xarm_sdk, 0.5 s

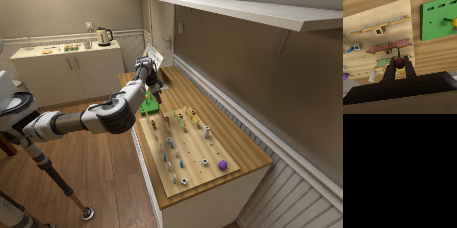R 777 157 993, 26 0 -97, 0 100 0, 23. Base. Camera 561 -578 1498, 29 73 -62, 93 -37 1
arm.set_servo_cartesian([776.7, 156.7, 993.3, 179.7, 15.2, 179.7])
arm.set_gripper_position(176)
base.move(0.0, 0.0, 0.0)

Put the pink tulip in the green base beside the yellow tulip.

arm.set_servo_cartesian([751.0, 271.2, 962.0, 179.5, 15.2, 179.7])
arm.set_gripper_position(158)
